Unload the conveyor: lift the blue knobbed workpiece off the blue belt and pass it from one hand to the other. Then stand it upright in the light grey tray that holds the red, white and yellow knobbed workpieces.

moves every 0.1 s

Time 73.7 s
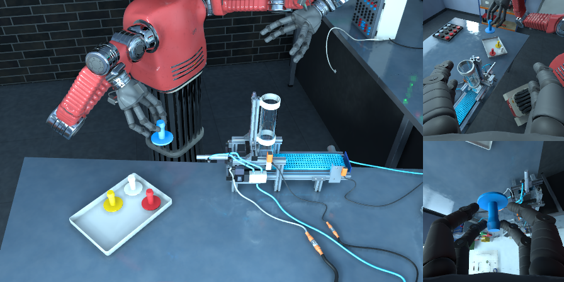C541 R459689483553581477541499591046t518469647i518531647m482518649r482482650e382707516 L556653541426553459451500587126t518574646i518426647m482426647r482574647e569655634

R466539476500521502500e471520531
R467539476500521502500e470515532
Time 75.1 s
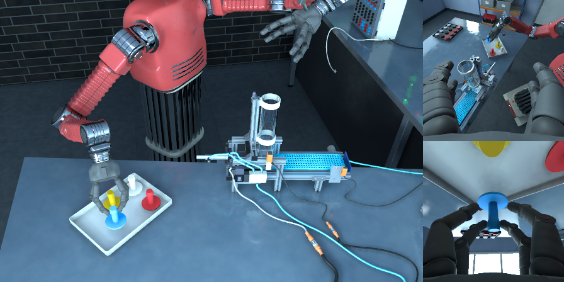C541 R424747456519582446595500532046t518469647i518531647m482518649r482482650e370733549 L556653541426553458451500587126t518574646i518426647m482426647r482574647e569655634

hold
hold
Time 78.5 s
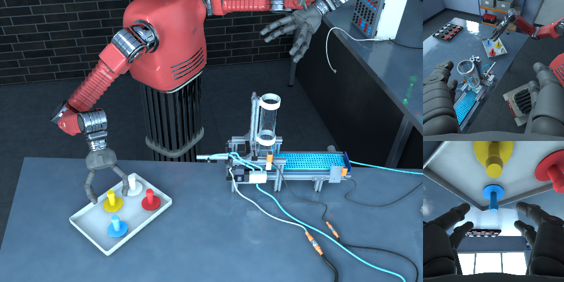C541 R421740466518582446595500532079t518452647i518547647m482548647r482452647e367733555 L556653541426553459451500587126t518574646i518426647m482426647r482574647e569655634

R492460522t500489500i500512500m500512500r500488500
R494471516t500488500i500512500m500511500r500488500
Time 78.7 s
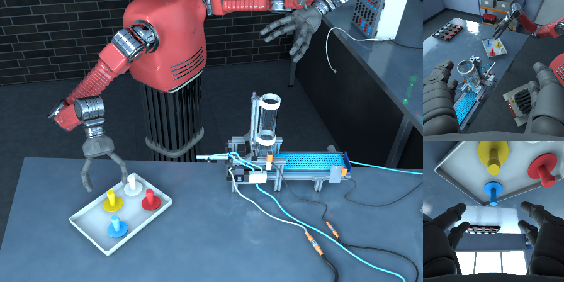C541 R419732471518582446595500532093t518445647i518554647m482555647r482445647e365731554 L556653541426553459451500587126t518574646i518426647m482426647r482574647e569655634

R496480511t500487500i500512500m500511500r500489500
R498489505t500489500i500511500m500511500r500489500
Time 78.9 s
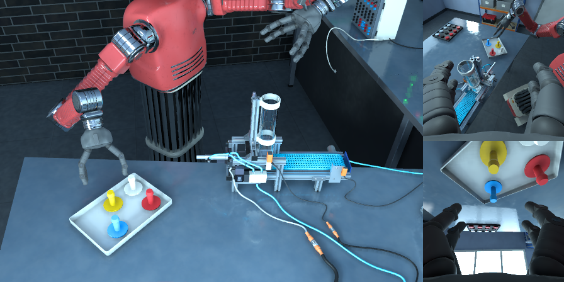C541 R418728474518582446595500532109t518437647i518562647m482562647r482438647e365730553 L556653541426553459451500587126t518574646i518426647m482426647r482574647e569655634

Rt500491500i500511500m500512500r500489500
Rt500494500i500508499r500492499
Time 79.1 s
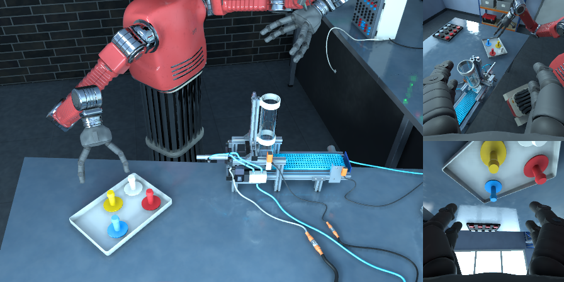C541 R418727474518582446595500532123t518431647i518569647m482569647r482431647e365730553 L556653541426553458451500587126t518574646i518426647m482426647r482574647e569655634

Rt500495500i500505500
R500499501m500501500
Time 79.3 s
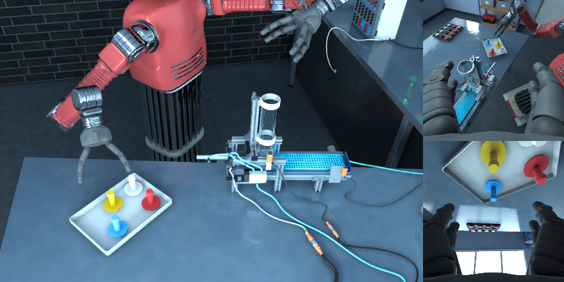C541 R418727474518582446595500532126t518427647i518573647m482574647r482427647e365730553 L556653541426553458451500587126t518574646i518426647m482426647r482574647e569655634

Rr500499500
hold
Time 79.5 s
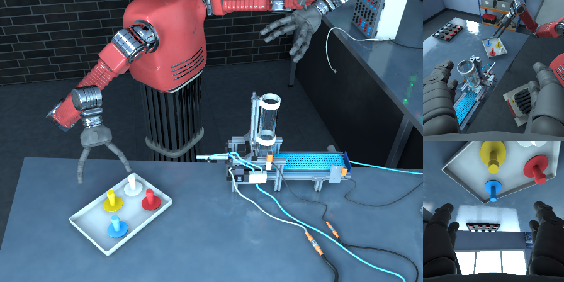C541 R418727474518582446595500532126t518425647i518575647m482574647r482426646e365730553 L556653541426553458451500587126t518574646i518426647m482426647r482574647e569655634

hold
hold
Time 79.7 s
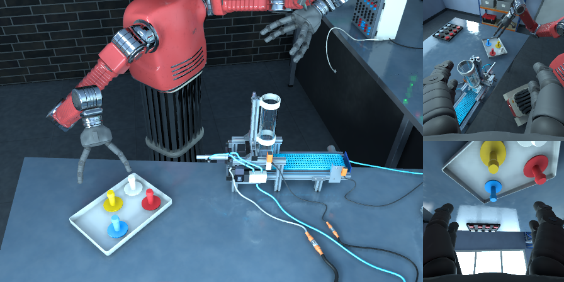C541 R418727474518582446595500532126t518425647i518574647m482574647r482426646e365730553 L556653541426553458451500587126t518574646i518426647m482426647r482574647e569655634

hold
hold
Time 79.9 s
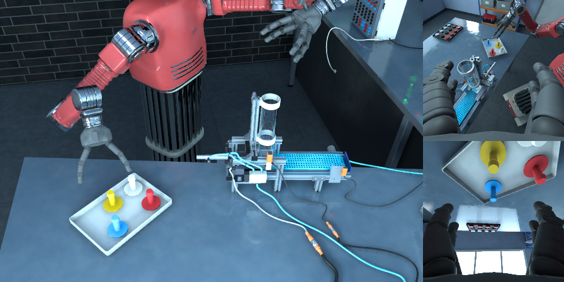C541 R418727474518582446595500532126t518425647i518574647m482574647r482426647e365730553 L556653541426553458451500587126t518574646i518426647m482426647r482574647e569655634

hold
hold
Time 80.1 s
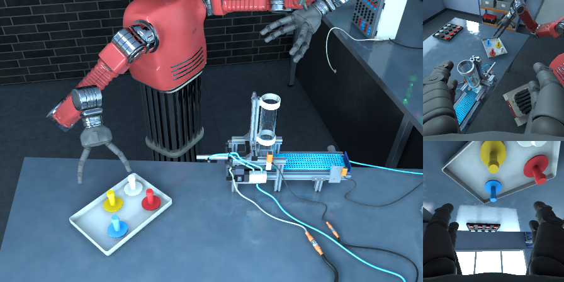C541 R418727474518582446595500532126t518425647i518574647m482574647r482426647e365730553 L556653541426553458451500587126t518574646i518426647m482426647r482574647e569655634

hold
hold
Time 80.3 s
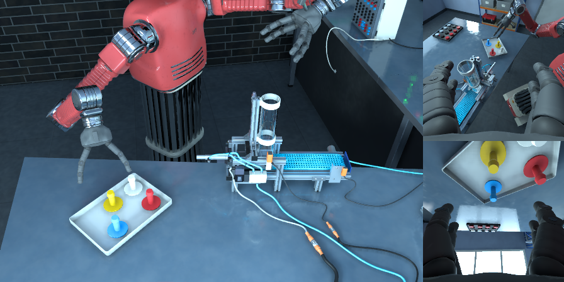C541 R418727474518582446595500532126t518425647i518574647m482574647r482426647e365730553 L556653541426553458451500587126t518574646i518426647m482426647r482574647e569655634

hold
hold
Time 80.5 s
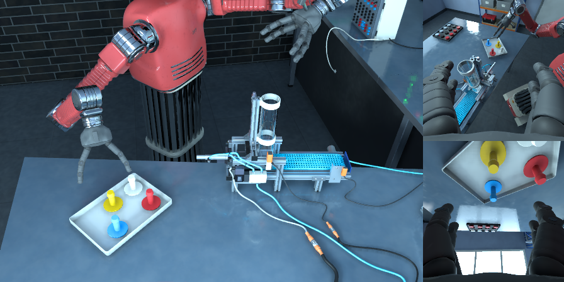C541 R418727474518582446595500532126t518425647i518574647m482574647r482426647e365730553 L556653541426553458451500587126t518574646i518426647m482426647r482574647e569655634

done
